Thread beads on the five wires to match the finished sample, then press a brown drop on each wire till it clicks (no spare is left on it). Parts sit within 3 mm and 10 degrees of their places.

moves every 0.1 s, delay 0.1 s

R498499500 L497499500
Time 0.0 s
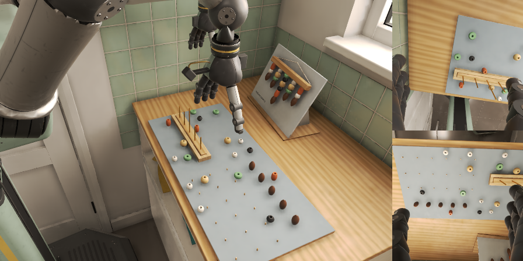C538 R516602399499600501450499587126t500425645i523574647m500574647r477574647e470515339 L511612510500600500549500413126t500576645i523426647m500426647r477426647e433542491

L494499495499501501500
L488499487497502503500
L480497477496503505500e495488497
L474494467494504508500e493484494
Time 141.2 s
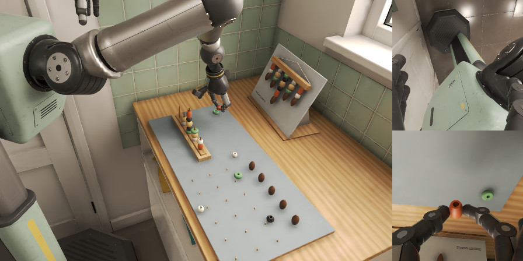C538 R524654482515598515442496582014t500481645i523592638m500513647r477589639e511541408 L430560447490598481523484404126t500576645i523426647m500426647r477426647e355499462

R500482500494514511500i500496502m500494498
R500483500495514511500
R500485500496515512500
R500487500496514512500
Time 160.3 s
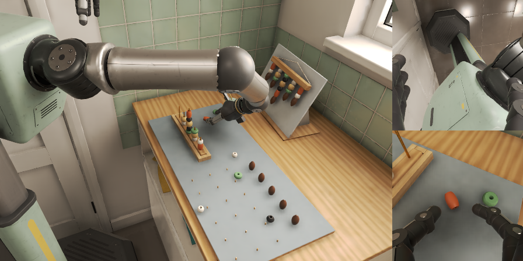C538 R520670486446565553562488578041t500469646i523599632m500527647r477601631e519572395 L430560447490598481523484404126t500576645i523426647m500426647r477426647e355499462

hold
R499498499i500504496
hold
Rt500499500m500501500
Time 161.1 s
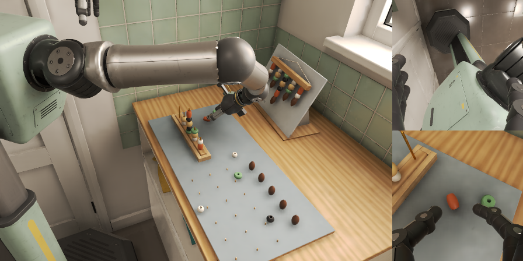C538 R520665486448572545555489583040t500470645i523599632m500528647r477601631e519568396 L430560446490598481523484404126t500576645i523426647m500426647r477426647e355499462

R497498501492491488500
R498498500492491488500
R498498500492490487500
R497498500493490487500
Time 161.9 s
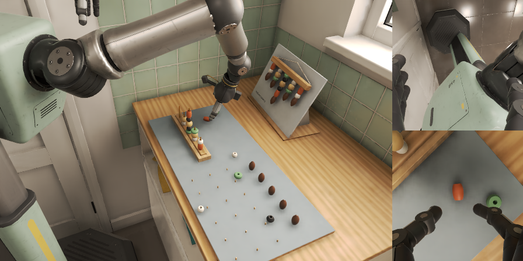C538 R519665486471595514525493596041t500470645i523599632m500528647r477601631e513548418 L430560447490598481523484404126t500576645i523426647m500426647r477426647e355499462

R497499500496491486500
R497499500497491486500
R497499500497491486500
R497499500498491487500
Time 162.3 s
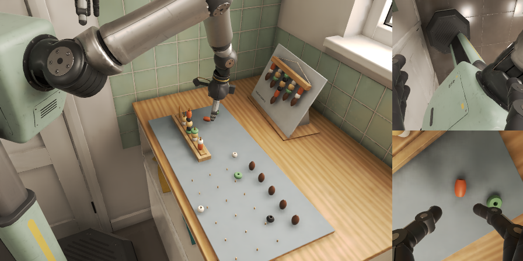C538 R519665486487599506512495599041t500470645i523599632m500528647r477601631e509542426 L430560447490598481523484404126t500576645i523426647m500426647r477426647e355499462

R497498500499494491500
hold
hold
hold
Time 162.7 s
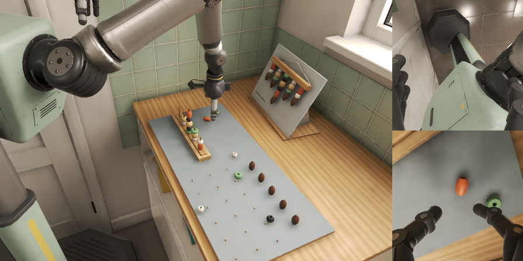C538 R518665487500600503503497600041t500470645i523599632m500528647r477601631e505538431 L430560447490598481523484404126t500576645i523426647m500426647r477426647e355499462

B500500504
B500500518
B500500535
B500500547
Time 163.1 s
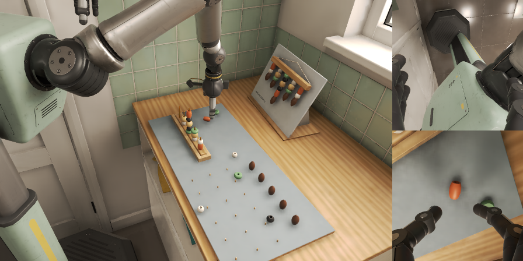C538 R516665492499600504499496600041t500470645i523599632m500528647r477601631e505538434 L429560448490598481526484405126t500576645i523426647m500426647r477426647e354499461

B500500547
B500500536
B500500518
hold
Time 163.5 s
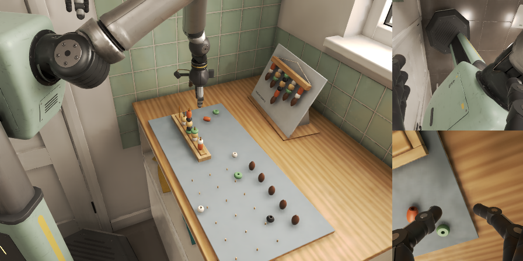C538 R504665509499600503487497599041t500470645i523599632m500529647r477601631e500538451 L423560456493598479537483409126t500576645i523426647m500426647r477426647e347499459

hold
hold
hold
hold
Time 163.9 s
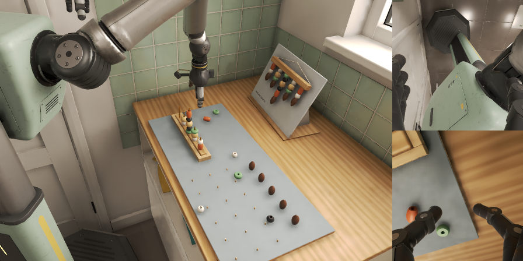C538 R505665508499600504487496599041t500470645i523599632m500529647r477601631e500538451 L424560455493598480537484409126t500576645i523426647m500426647r477426647e347499458

R498495499501504494500e501500499
R499492496502508489500e501500498
R500490493502509487500e501500498
R501491489501509486500e501502500
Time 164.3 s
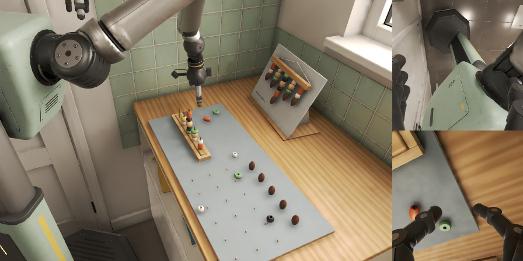C538 R505663508510599505494496600041t500470645i523599632m500529647r477601631e501538451 L423560455493598479537484409126t500576645i523426647m500426647r477426647e347499459

R503495485500509486500e502505502
R505500481500509486500e502507504
R507503477500509486500e501509506 L499500499
R507506476499508486500e502513509
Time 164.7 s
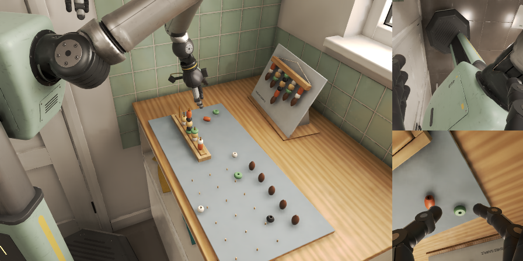C538 R507662502528596503506496600041t500470645i523599632m500529647r477601631e502539450 L423560455493598480537484409126t500576645i523426647m500426647r477426647e347499459

R506507477499508486500e498513516
R505506481498509486500e493513523
R503505485498509486500e489515528
R501504490498508487500e487515529
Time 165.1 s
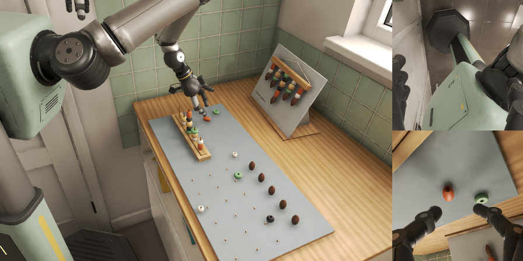C538 R511665492549587495519495598041t500470645i523599632m500529647r477601631e501544456 L424560455493598480537484409126t500576645i523426647m500426647r477426647e347499459

R499501495499505492500e488507521
Re495502508
hold
hold
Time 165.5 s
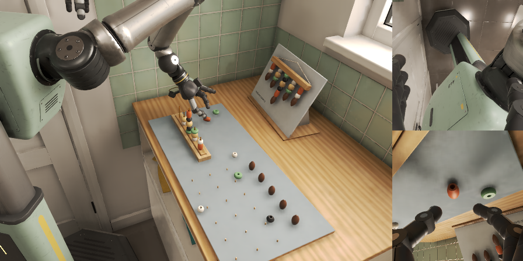C538 R511666490557582490525494597041t500470645i523599632m500529647r477601631e497547464 L424560455493598479537484409126t500576645i523426647m500426647r477426647e347499459

R500510498t500502500i500503497m500498500r500502498
R501520498t500506500m500494500
R501520498t500509500m500491500
R499514499500500500500t500511500m500489500
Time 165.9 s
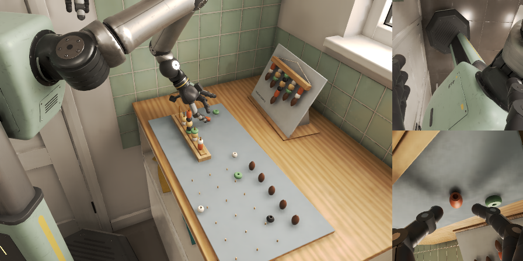C538 R512670489557582490525495597037t500471645i523599632m500527647r477600631e497551466 L424560455493598480537484409126t500576645i523426647m500426647r477426647e347499459

R498507499t500512500m500489500
R498503500t500503499i500503497m500496498
Rt500508498i500501499m500491497r500500499
Rt500511496i500498502m500487495r500496503
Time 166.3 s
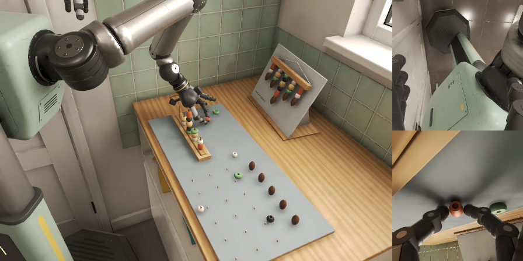C538 R512674489557581489525496597018t500479645i523598633m500515646r477600632e497553468 L423560455493598480537484409126t500576645i523426647m500426647r477426647e347499459

R499499502i500495504r500494505
R499494502i500494504m500492497r500495504
R500487500t500510497i500494504m500492497r500497502
R499481498501500501500t500507498i500495503r500497502
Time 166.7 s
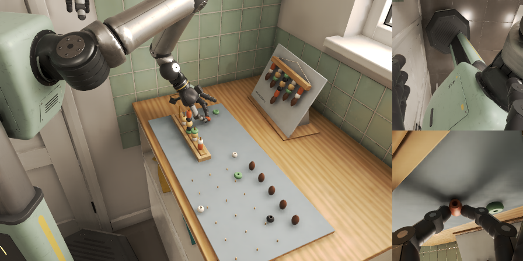C538 R512672490557582490525495597009t500484644i523592638m500511645r477592638e497552467 L424560456493598479537484409126t500576645i523426647m500426647r477426647e347499459

R499482497501496506500t500502500i500494504m500499500
R499486497502492512500t500500501i500496503
R498488497502491516500t500496502i500514489m500507504r500513490
R496488498502491517500m500505503
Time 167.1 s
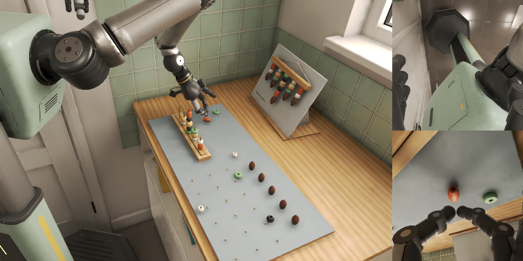C538 R511666489549587494519496598001t500488643i523587641m500506643r477590639e503547455 L423560455493598479537484409126t500576645i523426647m500426647r477426647e347499459

R492488498502490517500t500501500i500511492m500498500r500508493
R489488498501490516500t500499501i500505495m500501501r500504496
R488488498500491516500t500502500i500501499m500496499r500501499
R487488498499491516500t500500501i500502498m500503501r500502498
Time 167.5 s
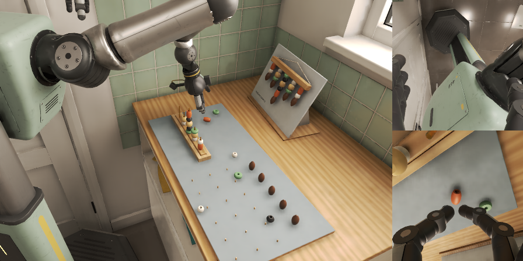C538 R507661489523597503504496600005t500486644i523601630m500509646r477601630e512548433 L424560455493598479537484409126t500576645i523426647m500426647r477426647e347499459

R487489497498491516500
R486490497498491516500
R486491497498490516500
R486492497497490516500
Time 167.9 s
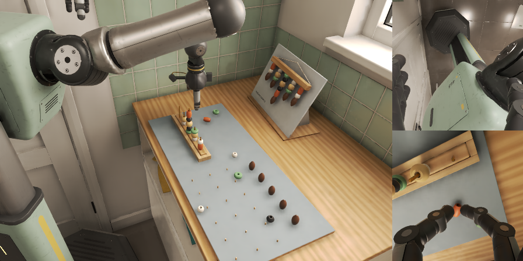C538 R501657488498600503491497600007t500486645i523602629m500511646r477602629e515552422 L424560455493598479537484409126t500576645i523426647m500426647r477426647e347499459

R485492498496491517500
R485492499496491516500
R485492498495491516500
R485492498495490516500
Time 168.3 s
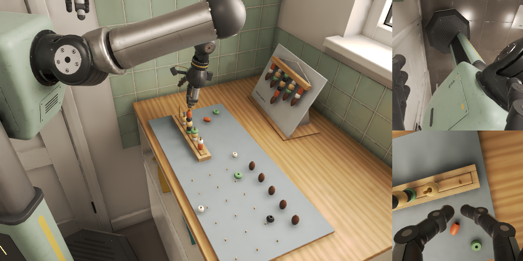C538 R495654487474596496477498597007t500486645i523602629m500511646r477602629e515553422 L424560455493598480537484409126t500576645i523426647m500426647r477426647e347499459

R485493498494490516500
R486494498494491515500
R487494499494491515500
R489495499493491515500
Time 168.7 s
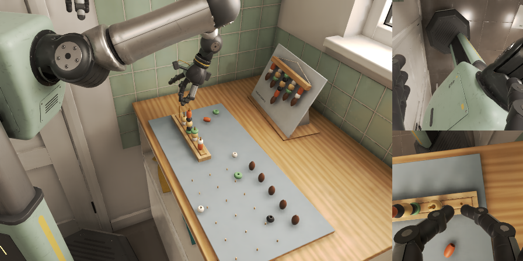C538 R489651487454587483463499593007t500486645i523602629m500512646r477602629e513550431 L424560455493598480537484409126t500576645i523426647m500426647r477426647e347499459

R490496499492490515500
R492497500491490514500
R493498500491491514500
R494499500492491513500
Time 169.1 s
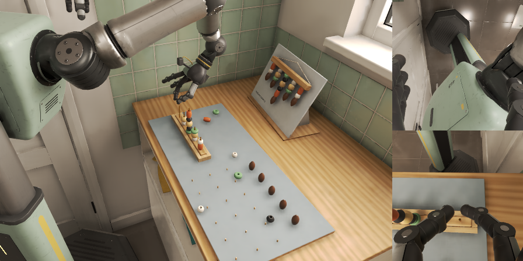C538 R485649487440572465450500587007t500486645i523602629m500512646r477602629e507548448 L424560455493598480537484409126t500576645i523426647m500426647r477426647e347499459

R496499499495495508500
hold
hold
R499499498500500500500
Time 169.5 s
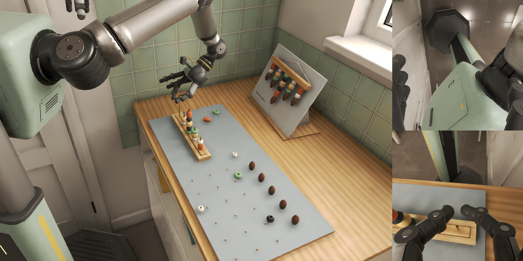C538 R484649487435563457445500583007t500486645i523602629m500512646r477602629e500549461 L424560455493598479537484409126t500576645i523426647m500426647r477426647e347499459

R499499499
hold
R499499500500500499500t500498500m500502500
R500500498504504494500t500495500m500506500
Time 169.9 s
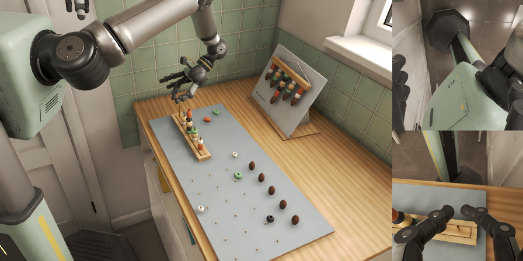C538 R484649487435563457445500583007t500486645i523602629m500512646r477602629e500549461 L424560455493598480537484409126t500576645i523426647m500426647r477426647e347499459

R502500497508508488500t500492500m500509500
R504500497509509486500t500489500m500511500
R504500498508509486500t500488500m500511500
R505502500508510485500
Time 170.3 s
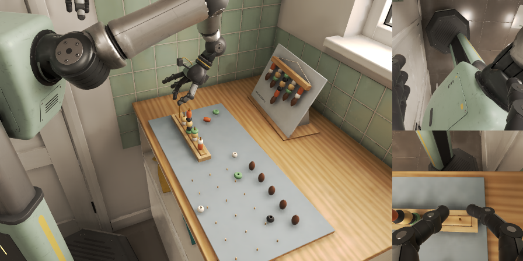C538 R486650486443577471454500589025t500478645i523602629m500521646r477602629e508549446 L424560455493598480537484409126t500576645i523426647m500426647r477426647e347499459

R507504501508510485500
R509505500507509485500
R510506499506509484500
R511507500506509484500
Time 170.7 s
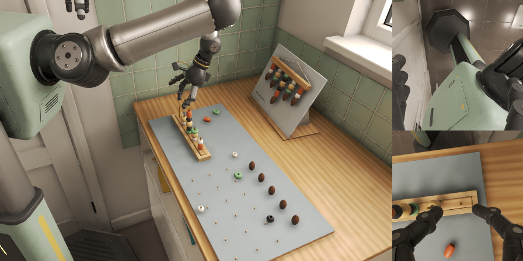C538 R490653487459590487467499594038t500471645i523602629m500527646r477602629e514551430 L424560455493598479537484409126t500576645i523426647m500426647r477426647e347499459

R512507500506509484500
R513508500505510484500
R513508500504510484500
R512508501503509484500
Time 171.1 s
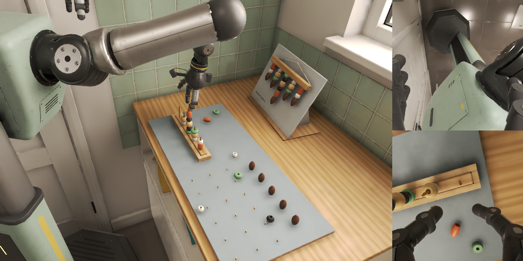C538 R495656487478597497479498598038t500471645i523602629m500527646r477602629e516554422 L424560455493598480537484409126t500576645i523426647m500426647r477426647e347499459

R512508501503509483500
R512508501503509483500
R512508500502509483500
R511508500501509483500
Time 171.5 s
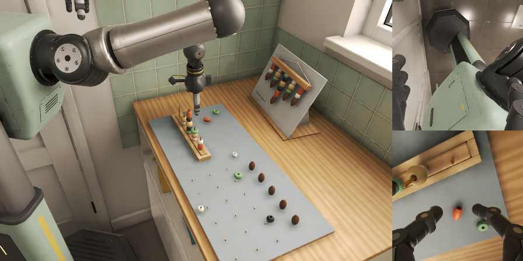C538 R502660488502600502493498600038t500471645i523602629m500527646r477602629e515553424 L424560455493598480537484409126t500576645i523426647m500426647r477426647e347499459

R510508501501509483500
R509507502500509483500
R508506501500510484500
R506505501499510484500
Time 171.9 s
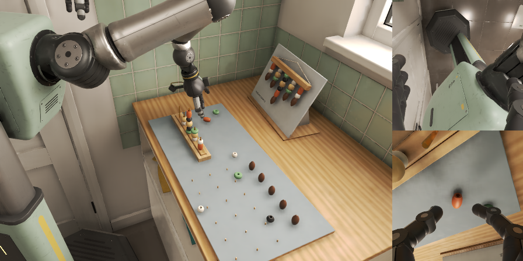C538 R508665489531595500508498600038t500471645i523602629m500527646r477602629e511548437 L424560455493598480537484409126t500576645i523426647m500426647r477426647e347499459

R504504501499509483500
R503504501498509483500
R501504501498509485500
R500508500498505491500
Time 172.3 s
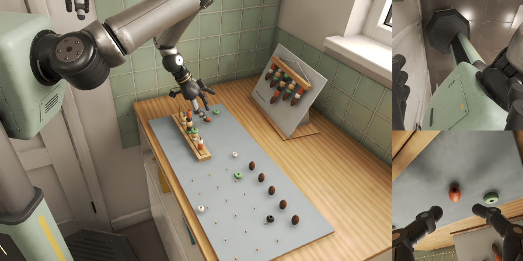C538 R511667489552585491522497598038t500471645i523602629m500527646r477602629e502547458 L424560455493598480537484409126t500576645i523426647m500426647r477426647e347499459

R499512499
R500513498
R499511498501500500500
R499506499
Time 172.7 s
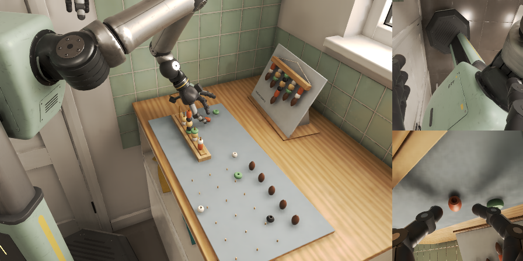C538 R512672489556582488525497597038t500471645i523602629m500527646r477602629e497552467 L424560455493598480537484409126t500576645i523426647m500426647r477426647e347499459

hold
hold
hold
R500502498t500502500m500499500
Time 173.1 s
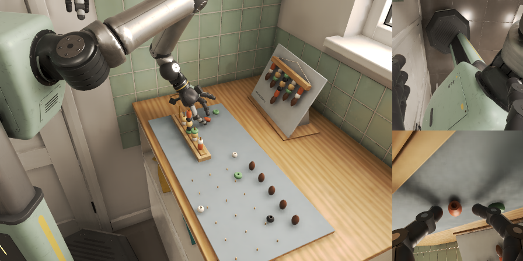C538 R511673489556582489525496597038t500471645i523602629m500527646r477602629e497553467 L424560455493598480537484409126t500576645i523426647m500426647r477426647e347499459

R500504497t500506500m500495500
R500503497t500509500m500492500
Rt500511500m500489500
Rt500512500m500489500
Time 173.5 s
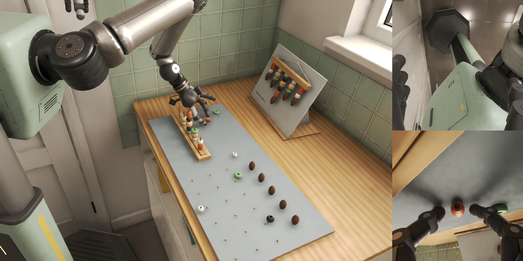C538 R511674488556582488525497597029t500475645i523602629m500522646r477602629e497553467 L423560455493598480537484409126t500576645i523426647m500426647r477426647e347499459

Rt500504499i500499501m500496499r500499501
Rt500509497i500496503m500492497r500498502
Rt500512496i500494505m500488495r500495504
R501499502i500494505r500494505
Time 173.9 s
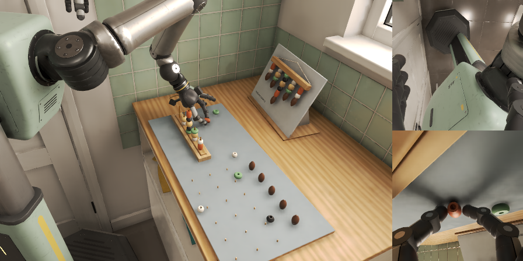C538 R511674488556582487525498597016t500478645i523600631m500512645r477601630e497553467 L423560455493598480537484409126t500576645i523426647m500426647r477426647e347499459

R500494501i500494505m500492497r500494505
R500486499t500508498i500494505m500494498r500494505 L498499499
R498481499t500504499i500493505m500496498r500493505
R497485499t500502500i500493504m500496499r500493504
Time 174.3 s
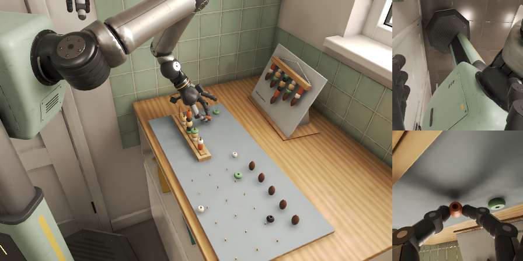C538 R512670489556582489525497597013t500482644i523593637m500513645r477594636e497551466 L424560456493598479537484409126t500576645i523426647m500426647r477426647e347499459

R498494499r500494504
Ri500497502
Rt500504499
R500499499500500501500i500501500
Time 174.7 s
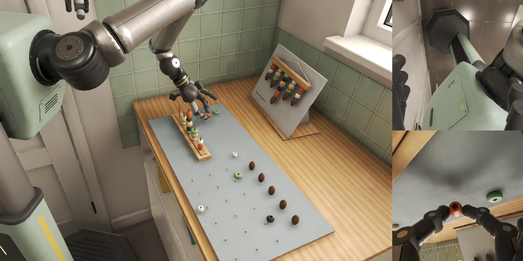C538 R512668489556582489524496597014t500481645i523587640m500513646r477588640e498549464 L424560455493598480537484409126t500576645i523426647m500426647r477426647e347499459

R500495498501496506500r500501499
R499492498502492512500i500502499r500502499
R498490497502491516500
R497490497502491517500m500494498
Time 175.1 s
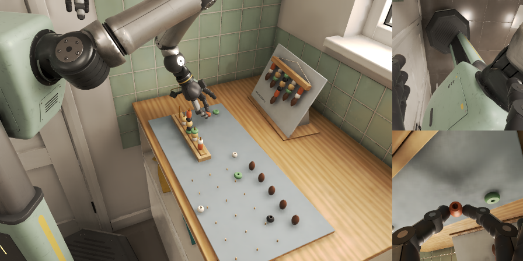C538 R512666488546588494518497598014t500481645i523589640m500513646r477589640e503547455 L423560455493598479537484409126t500576645i523426647m500426647r477426647e347499459

R495489498501491516500t500505499m500493497r500499500
R492488499501491516500i500499501m500492497r500498501
R489488500500491516500t500506498i500497501m500491496r500497502e514512462
R488488499500490516500t500507498i500497502m500493498r500494503
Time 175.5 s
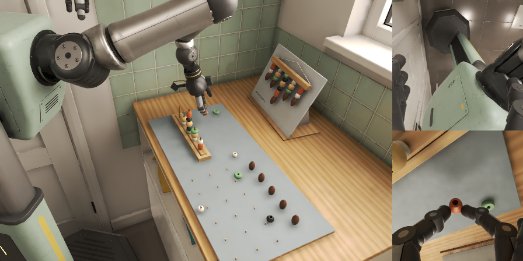C538 R510663488526596501506498600012t500482645i523590639m500512645r477588640e512548434 L424560455493598480537484409126t500576645i523426647m500426647r477426647e347499459

R487489498499490516500t500506498i500497501m500497499
R487489497498491516500t500498501i500516488m500507504r500517488
R486490498497491516500t500498501i500516488m500505503
R485491499497491516500t500501500i500510492m500499500r500513491
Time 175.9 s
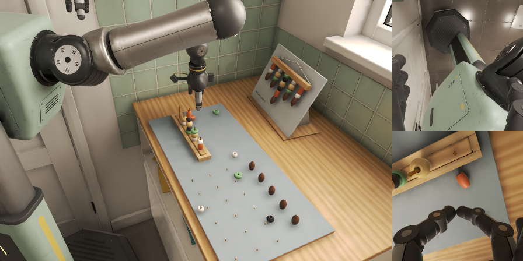C538 R503658488498600502490498599003t500488644i523594636m500508645r477592637e515553422 L424560455493598480537484409126t500576645i523426647m500426647r477426647e347499459

R484491499496491516500t500499501i500505496m500501501r500506495
R484491498496491516500m500503501
R485492498495491515500t500499501
R485492499495491515500
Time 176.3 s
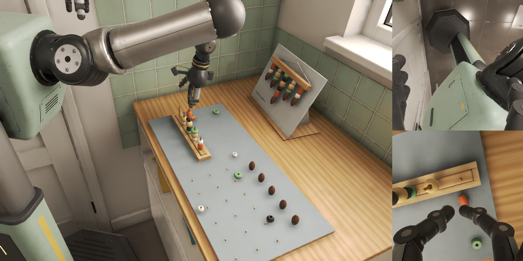C538 R496654488475597495477499597006t500486645i523603629m500510646r477603629e515553422 L424560455493598480537484409126t500576645i523426647m500426647r477426647e347499459

R484492500494491516500
R485493499494491516500
R487494499494491515500
R488495499493491515500
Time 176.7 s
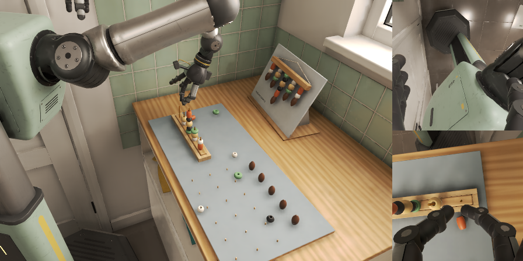C538 R490651487455587482463500593008t500486645i523603629m500512646r477603629e513550432 L424560455493598480537484409126t500576645i523426647m500426647r477426647e347499459

R490496500492491514500
R491497500492491514500
R493498500491491514500
R494498500491491513500
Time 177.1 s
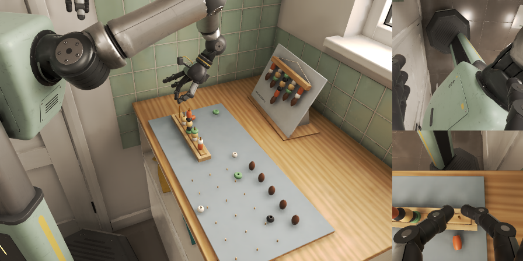C538 R486649487441573465450501587008t500486645i523603629m500512646r477603629e507548448 L424560455493598480537484409126t500576645i523426647m500426647r477426647e347499459

R496499500495495508500
hold
R499499497500500500500
hold
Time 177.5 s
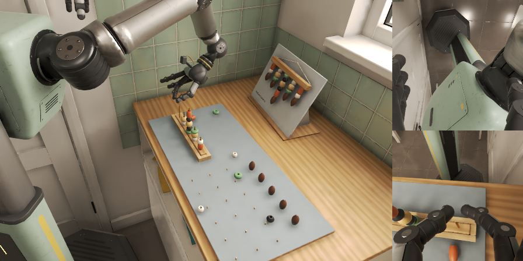C538 R485649487437564457445501583008t500486645i523603629m500512646r477603629e500550462 L424560455493598479537484409126t500576645i523426647m500426647r477426647e347499459

hold
hold
hold
R498499500
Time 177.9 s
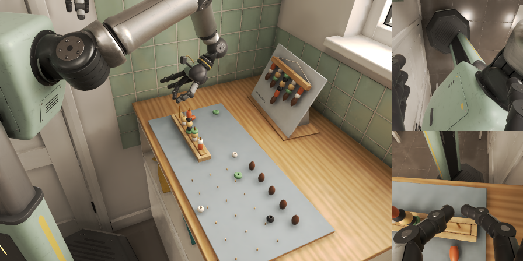C538 R485649487437564457445501583008t500486645i523603629m500512646r477603629e500550462 L424560455493598480537484409126t500576645i523426647m500426647r477426647e347499459

hold
hold
hold
hold
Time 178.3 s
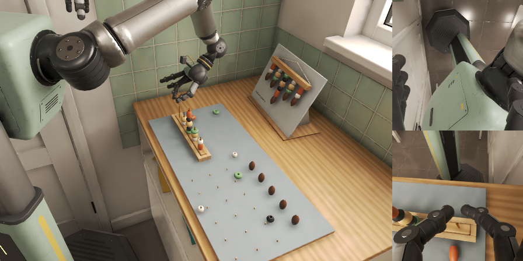C538 R485649487437564457445501583008t500486645i523603629m500512646r477603629e500550462 L424560455493598480537484409126t500576645i523426647m500426647r477426647e347499459

L498501499
R499498499e497502502 L498503499e502505499
Re496503501 L498507499e502509498
Re495504501 L498512499e502513498
Re494505501 L498515499e503516499
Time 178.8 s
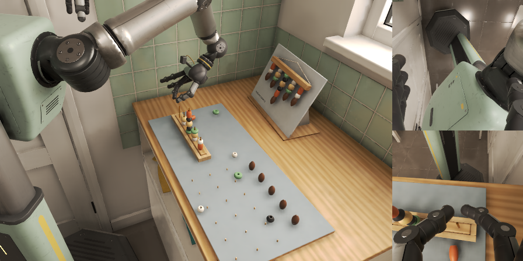C538 R485649487437565457445501583008t500486645i523603629m500512646r477603629e499550461 L424562455493598480537484409126t500576645i523426647m500426647r477426647e347501459

Re494506501 L499517499e503518498
Re493506501 L499518499e502519498
Re492506502 L498518498e502519498
Re491506503 L498517498e502519499
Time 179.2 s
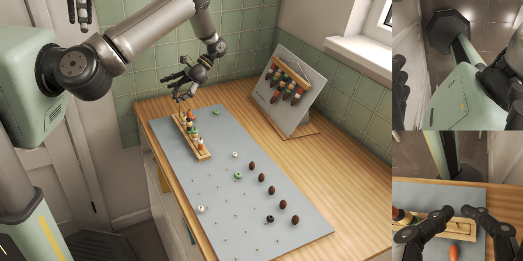C538 R485649487437565457445501583008t500486645i523603629m500512646r477603629e497552460 L424570455493598480537484409126t500576645i523426647m500426647r477426647e347508459

Re492506503 L498515499e502516499
Re493506503 L498512499e502514499
R498500499 L498508499e502510499
L499505499e502506500
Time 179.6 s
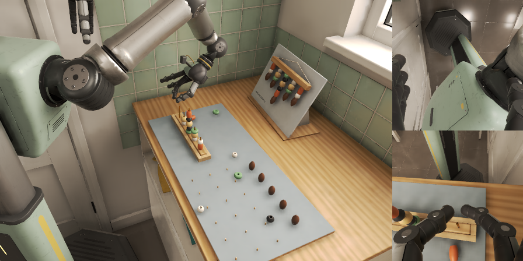C538 R485649488437565457445501583008t500486645i523603629m500512646r477603629e495554460 L424576455493598480537484409126t500576645i523426647m500426647r477426647e347515458

hold
R499499499
hold
hold
R506499503502500497500t500498500m500502500
